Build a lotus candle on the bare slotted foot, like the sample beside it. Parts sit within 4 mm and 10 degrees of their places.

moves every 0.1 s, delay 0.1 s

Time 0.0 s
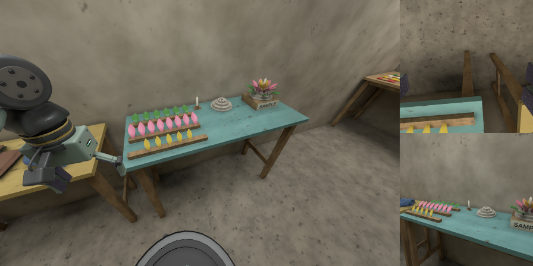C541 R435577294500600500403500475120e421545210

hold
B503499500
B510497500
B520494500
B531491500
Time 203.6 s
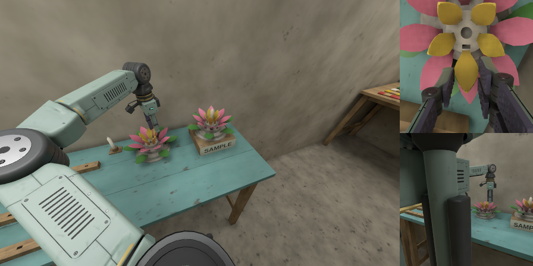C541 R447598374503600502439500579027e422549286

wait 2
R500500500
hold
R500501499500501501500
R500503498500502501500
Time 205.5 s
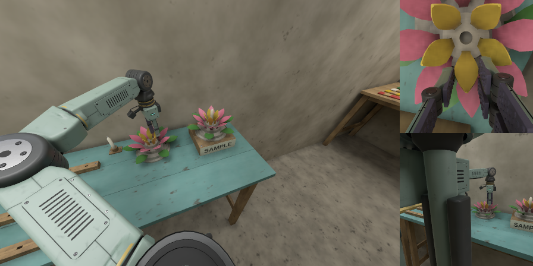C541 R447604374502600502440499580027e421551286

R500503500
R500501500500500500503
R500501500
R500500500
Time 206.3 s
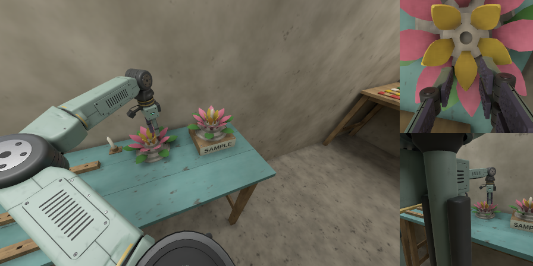C541 R447602373502600502440499580031e421551286

R500479500
R500486500500501500500
R498493499500505500500
R494497498500512500500
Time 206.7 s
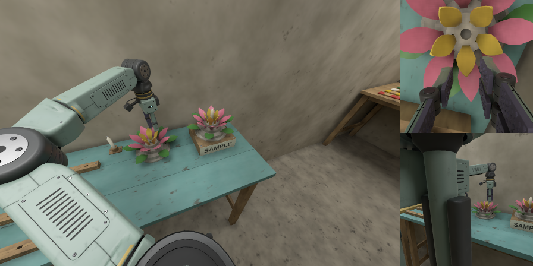C541 R447595373502600502441499581031e422548286

R489500496500523500500
R484501494500534500500
R479501492500543500500
R476500491500549501500
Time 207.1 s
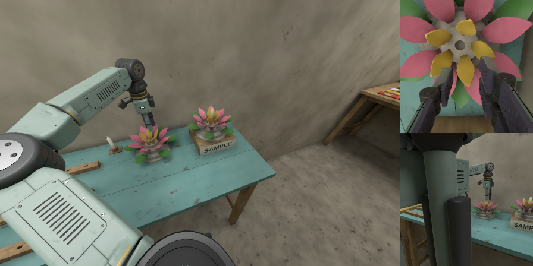C541 R442595371502600502475499597031e421550284

R474500491500552501500
R473500492500554501500
R474500493500554500500
R474501494500554501500e497500495
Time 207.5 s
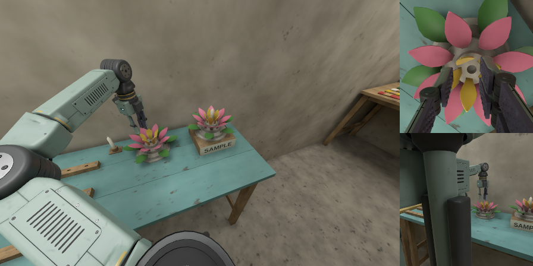C541 R431594368502600500547499588031e418554281

R473500494500553501500e498497494
R473499495500554501500
R473500496500553500500
R472501498501553500500e498501497
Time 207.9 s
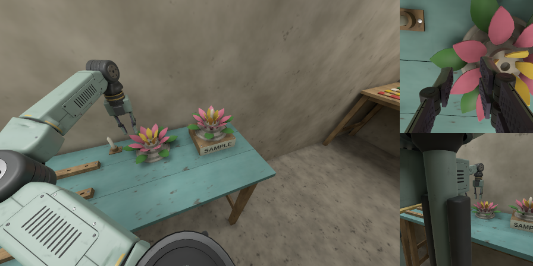C541 R420594366501600499595499532031e417555279

R472501499501553500500e500495497
R471500499501554501500
R472499500501553501500
R470500501500554500500
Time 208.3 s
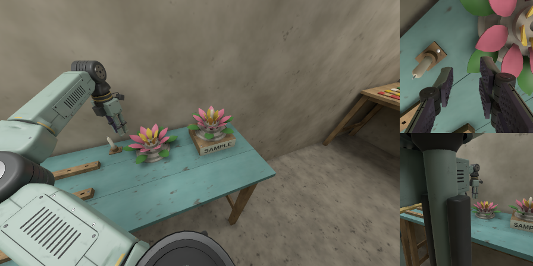C541 R408595365500600499591499459031e416555278

R470500502500554500500
R471501503501553500500
R475504503501548500500
R478509502501541501500
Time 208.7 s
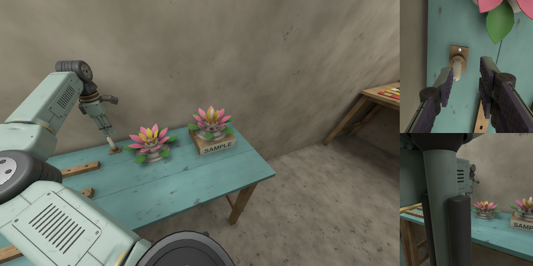C541 R396595366501600500539500408031e417557281

R484513502500529501500
R489514501500519501500
R495511501500509500500
R498507500
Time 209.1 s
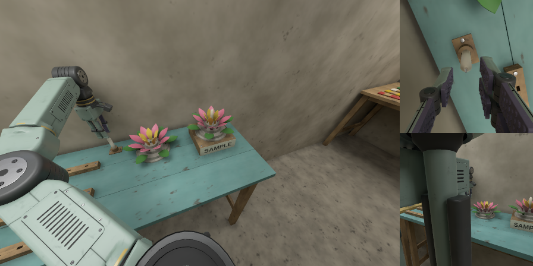C541 R390600366500600500503500400031e417560283

R500503500
hold
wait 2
R501502500
R501504500
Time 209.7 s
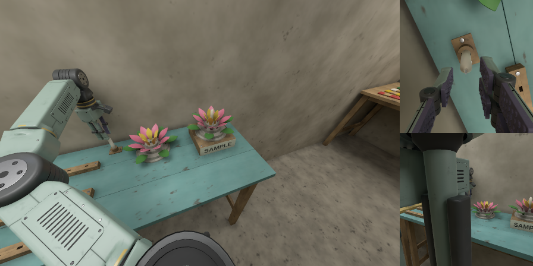C541 R390601366500600500502500400031e416561282

R501510500
R500514500
R500516500
R500514500
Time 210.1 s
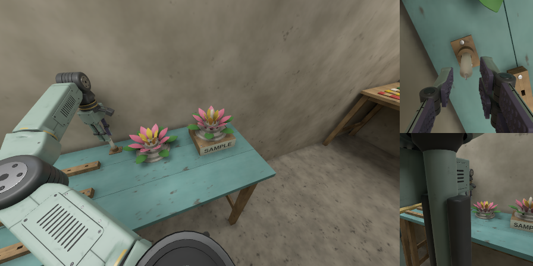C541 R390605366500600500502500400031e416562282

R500510500
R500507500
R500504500
hold
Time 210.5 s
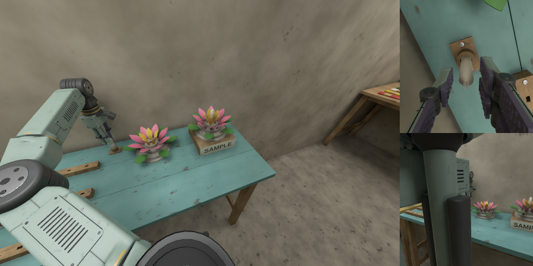C541 R390609366500600500502500400031e415565281

hold
hold
R500500500500500500483
hold
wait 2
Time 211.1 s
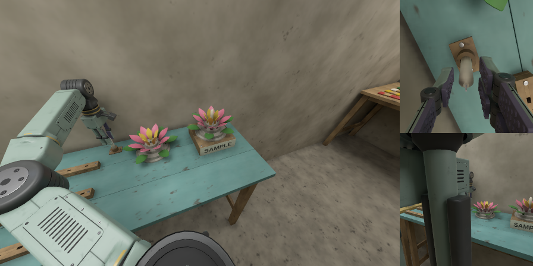C541 R390610366500600500502500400027e415565281

hold
hold
R500497500
R500492500
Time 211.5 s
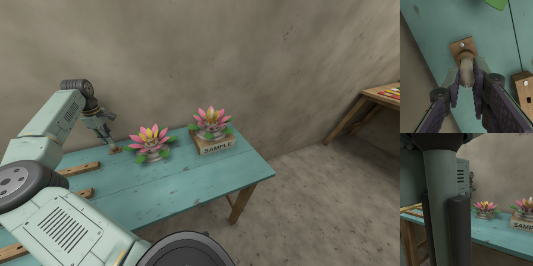C541 R390610366500600500502500400015e415565281

R500483500
R500472500
R503461500
R509454500
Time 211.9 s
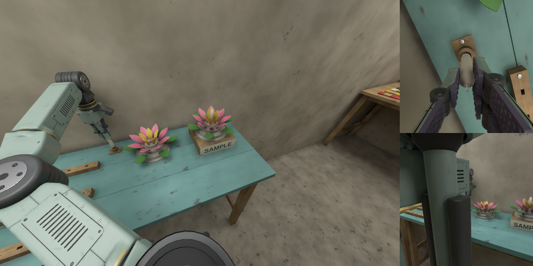C541 R390601366500600500502500400015e416562282

R520455501
R532457502
R545466502
R554477502
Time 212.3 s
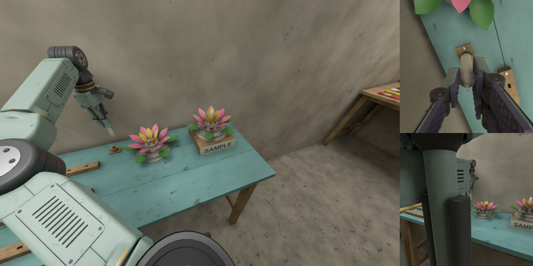C541 R400583367500600500502500400015e419552284

R558488502
R559496502
R557499502
R551501502
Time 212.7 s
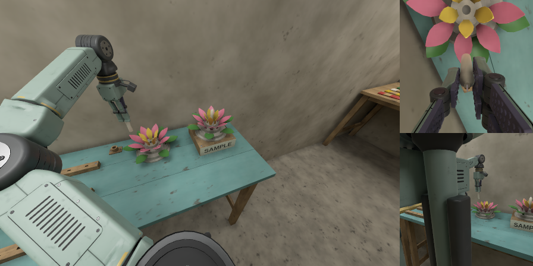C541 R424579368499600500502500400015e421548283

R541504502
R527509501
R515517501
R506526500
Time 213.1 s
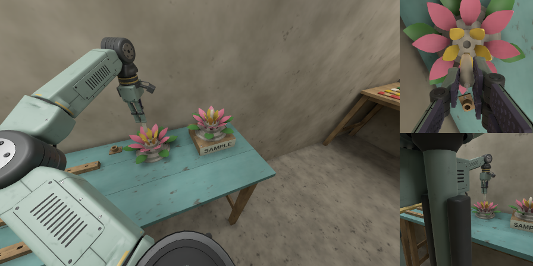C541 R439581368499600500502500400015e422548284

R501529500500500500500
R499526500
R500520500
R500513500
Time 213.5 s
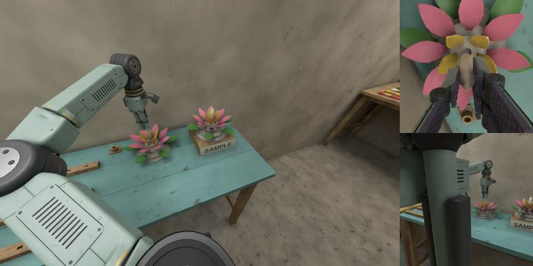C541 R439592369499600500502500400015e419553284

R499507500
hold
hold
hold
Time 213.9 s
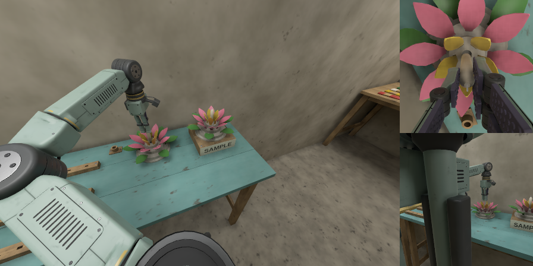C541 R439594368499600500502500400015e418555283

R501501500
R502503500499500499500
R502505500
R501506500
R500506500
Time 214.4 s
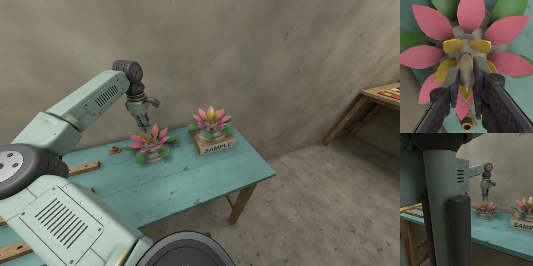C541 R440596368500600499502499400015e418556284

R500505500
hold
hold
hold
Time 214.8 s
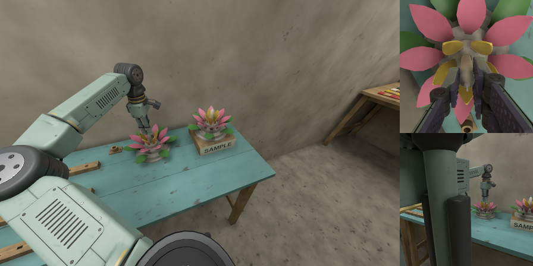C541 R440598368500600499502499400015e418557284

R500503500
R500505500
R500506500
R500504500
hold
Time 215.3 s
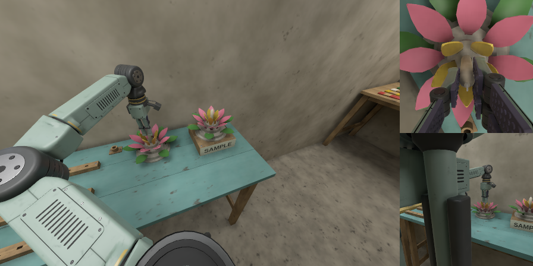C541 R440599368500600499502499400015e418557284

R500501500500500500507
hold
hold
hold
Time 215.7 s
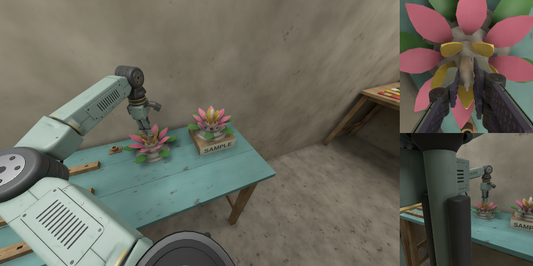C541 R440600368500600499502499400019e418558284

R500499500
R500494500
R500486500
R500472500
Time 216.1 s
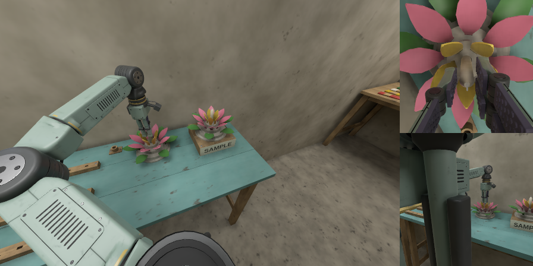C541 R440599368500600499502499400022e418557284

R501461500
R507455500
R517456500500500500540
R532466500500500500540
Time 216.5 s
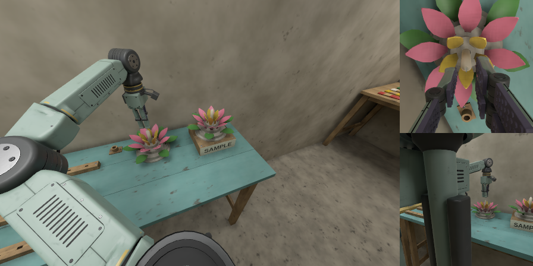C541 R441585369500600499502499400022e421550285

R546478501500500500540
R554490501500500501540
R553496501501500501540
R541500500501500500540
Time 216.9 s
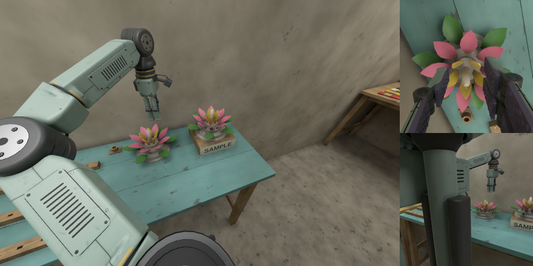C541 R457574369500600499502499400045e427544290

R525500500500500499540
R512501500500500499540
R504501500500500499539
R500500500
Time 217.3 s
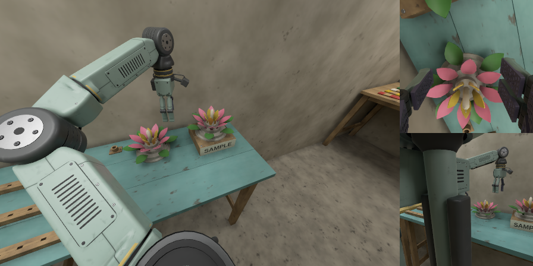C541 R470574369500600500502500400080e430542293

hold
hold
hold
hold
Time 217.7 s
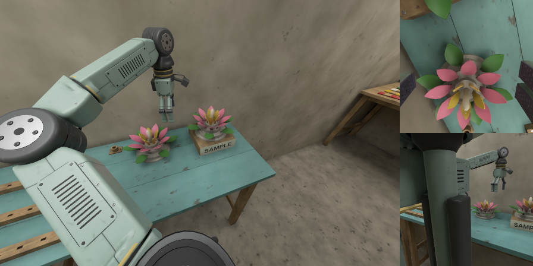C541 R470574369500600500502500400110e430543293

hold
hold
hold
hold
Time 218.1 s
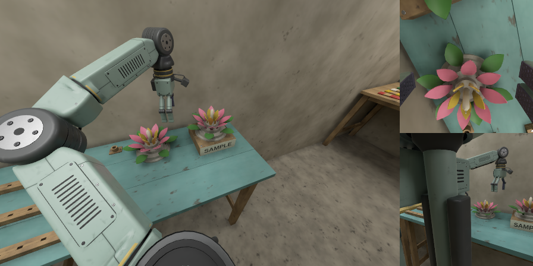C541 R470574369500600500502500400110e430543293

hold
hold
hold
hold
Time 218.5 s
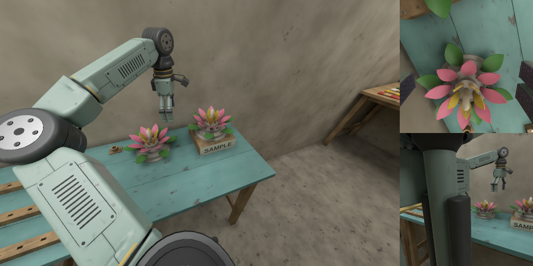C541 R470574369500600500502500400110e430543293

done
